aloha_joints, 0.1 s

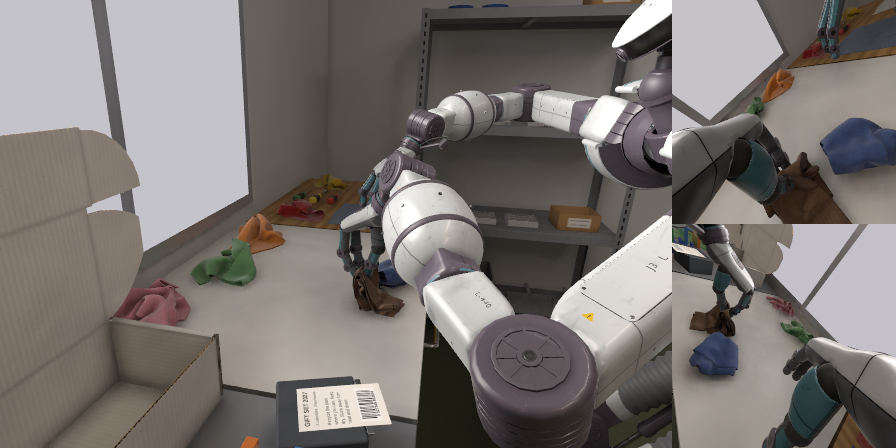R joints 143 74 -117 122 82 -46 17, 652 -282 943, 0 0 -100, 82 57 1, 100, tips 21 -2 154, 30 118 155, 6 118 155. L joints 88 39 -60 121 46 -82 42, 673 27 881, -2 1 -100, -89 46 2, 1, tips 21 -45 153, 30 -67 155, 6 -66 155. Torso joints 376. Base. Camera 538 893 1273, 21 -93 -31, -97 -23 1
[1.534, 0.677, -1.047, 2.107, 0.808, -1.436, 0.732, 0.01, 0.021, -0.045, 0.153, 0.030, -0.067, 0.155, 0.006, -0.066, 0.155, 2.503, 1.283, -2.038, 2.133, 1.423, -0.800, 0.303, 0.84, 0.021, -0.002, 0.154, 0.030, 0.118, 0.155, 0.006, 0.118, 0.155, 0.376, 0.000, 0.000, 0.000]

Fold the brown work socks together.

[1.507, 0.719, -1.035, 2.146, 0.806, -1.386, 0.706, 0.00, 0.024, -0.071, 0.142, 0.029, -0.048, 0.147, 0.007, -0.057, 0.149, 2.502, 1.283, -2.039, 2.133, 1.422, -0.800, 0.304, 0.84, 0.021, -0.002, 0.154, 0.030, 0.118, 0.155, 0.006, 0.119, 0.155, 0.376, 0.000, 0.000, 0.000]
